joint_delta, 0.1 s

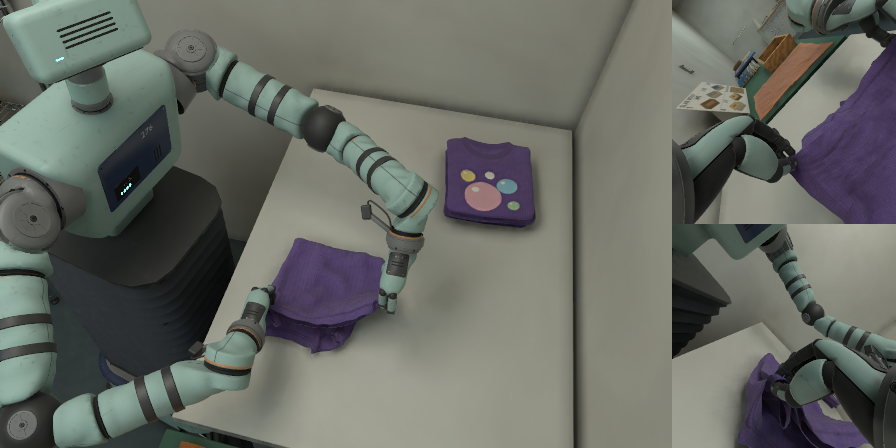R joints 49 58 -48 106 -68 61 92, 412 -81 67, -9 49 -87, -14 86 50, 2, tips 13 34 103, 18 48 105, 4 49 104. L joints 79 21 -36 55 104 -91 -13, 624 8 112, 1 0 -100, -24 97 0, 0, tips 14 -35 103, 18 -49 105, 4 -47 104. Torso joints 223. Base. Camera 774 -514 1018, -27 55 -79, 90 44 0

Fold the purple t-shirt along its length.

R464492513469526520427498t501510496i499492497m500496498 L497491496500490510500499t500490496i499509497m500503499 B500500500
